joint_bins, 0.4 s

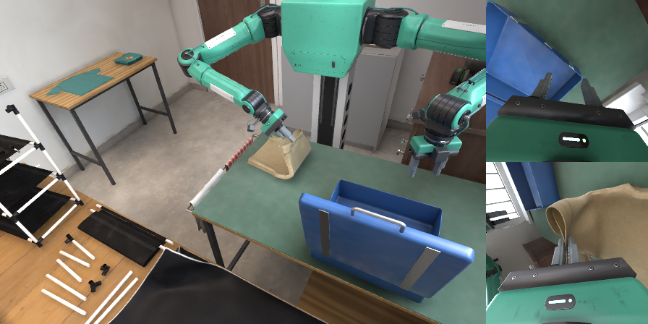R joints 74 39 -100 116 -98 27 -106, 467 32 906, 3 78 -62, -1 -62 -78, 7. L joints 90 76 -96 103 89 -85 -122, 524 487 964, -1 0 -100, -52 86 1, 60. Torso joints 654. Base. Camera 1311 428 1610, -60 -46 -65, -52 84 -11

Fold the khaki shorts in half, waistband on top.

120 144 130 130 155 119 90 14 128 128 128 128 128 128 128 139 128 128 128 128
